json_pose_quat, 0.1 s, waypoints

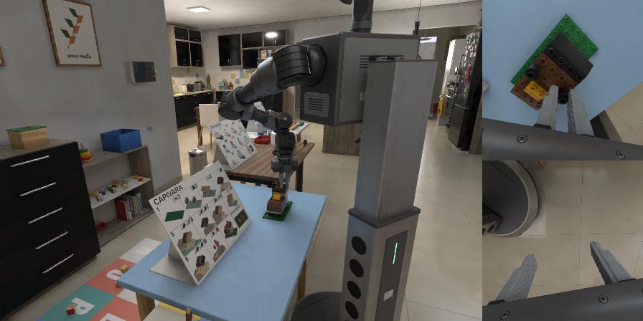R 240 -380 141, 0 0 -100, 78 -63 0, 74. L 301 115 127, 1 0 -100, -32 -95 0, 14. Base. Camera -670 797 619, 86 -41 -30, -44 -90 -3
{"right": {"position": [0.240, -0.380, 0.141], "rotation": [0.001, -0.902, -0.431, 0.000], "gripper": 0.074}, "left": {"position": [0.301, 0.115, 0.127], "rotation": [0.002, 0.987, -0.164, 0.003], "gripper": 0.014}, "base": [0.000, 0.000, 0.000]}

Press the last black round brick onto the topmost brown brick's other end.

{"right": {"rotation": [0.003, -0.902, -0.431, -0.007]}, "left": {"position": [0.301, 0.116, 0.128], "rotation": [0.003, 0.987, -0.163, 0.002], "gripper": 0.026}, "base": [0.000, 0.000, 0.001]}
